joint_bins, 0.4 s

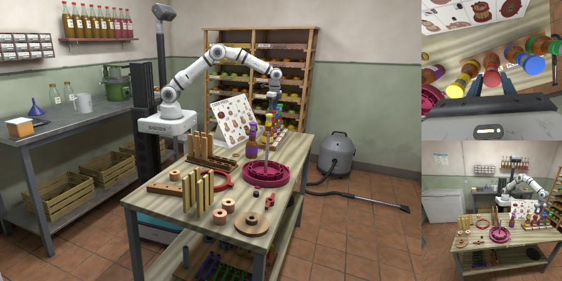R joints -12 45 70 1 65 33, 703 142 216, -1 1 -100, 37 93 1, 40. Torso joints 518. Base. Camera 902 -1566 647, -32 88 -35, 94 34 0

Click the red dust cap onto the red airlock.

128 127 127 128 130 128 73 128 128 128 128
